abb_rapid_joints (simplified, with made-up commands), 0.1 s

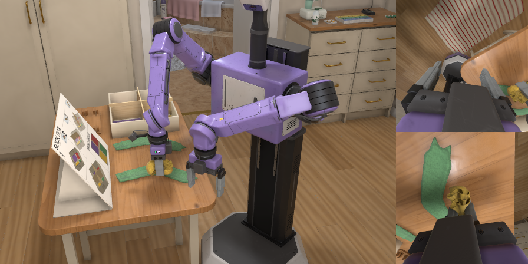R joints 140 1 28 102 -13 -52 -82, 479 -80 66, 1 0 -100, 68 73 0, 16. L joints 129 34 50 107 -40 -80 93, 476 145 107, 0 0 -100, 25 -97 -1, 94. Torso joints 650. Base. Camera 1264 917 917, -61 -62 -48, -71 71 -1
T_ROB_R: MoveAbsJ [140.2,1.2,28.2,102.0,-13.0,-52.4,-81.7], v10, fine, tool0;
T_ROB_R: g_MoveTo 15.9;
T_ROB_L: MoveAbsJ [129.0,34.1,49.5,107.1,-39.5,-80.4,93.3], v10, fine, tool0;
T_ROB_L: g_MoveTo 94.0;
Set_torso [650.2];
Set_base [0.0,0.0,0.0];

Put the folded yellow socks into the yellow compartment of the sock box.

T_ROB_R: MoveAbsJ [150.8,5.8,25.7,111.2,-9.2,-54.2,-75.9], v500, fine, tool0;
T_ROB_R: g_MoveTo 12.5;
T_ROB_L: MoveAbsJ [129.0,34.0,49.5,107.2,-39.6,-80.4,93.4], v10, fine, tool0;
